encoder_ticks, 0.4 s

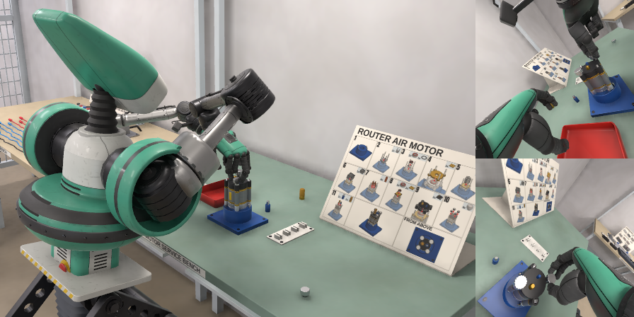R joints 131 2 -116 89 110 -104 156, 447 -14 152, 0 -1 -100, 15 -99 1, 13, tips 13 33 123, 24 62 126, 6 59 124, -10 43 56, -22 42 51. L joints 77 58 -67 93 116 -50 -47, 567 144 121, 15 -31 -94, -37 87 -34, 68, tips 15 -5 125, 24 -88 125, 6 -88 125, -10 -40 66, -22 -39 60. Torso joints 228. Base. Camera -512 -1039 722, 64 68 -34, 73 -68 1
3540,2068,728,3063,3303,862,3817,13,13,33,123,24,62,126,6,59,124,-10,43,56,-22,42,51,2926,2703,1288,3107,3372,1478,1516,68,15,-5,125,24,-88,125,6,-88,125,-10,-40,66,-22,-39,60,228,0,0,2048

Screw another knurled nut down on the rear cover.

3541,2067,730,3059,3305,859,3815,19,13,30,123,25,64,126,6,62,124,-10,43,56,-21,41,51,2926,2703,1288,3107,3372,1478,1515,68,15,-4,125,24,-88,125,6,-88,125,-10,-40,66,-21,-39,60,228,0,0,2048
